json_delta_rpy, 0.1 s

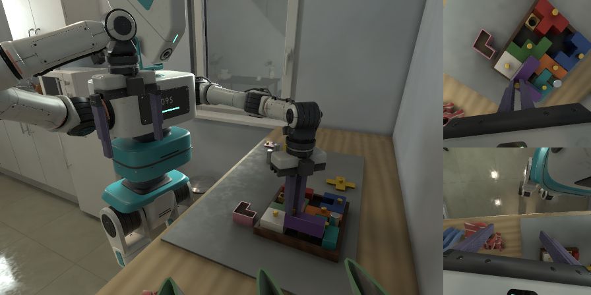R 285 -215 304, 0 0 -100, 0 100 0, 128. L 594 34 112, 0 0 -100, 56 83 -1, 14. Base. Camera 831 -539 537, -59 71 -38, 77 64 -1

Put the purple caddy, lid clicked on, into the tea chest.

{"left": {"position": {"x": 0.2, "y": 0.2, "z": -2.4}, "grip": 0.00}}
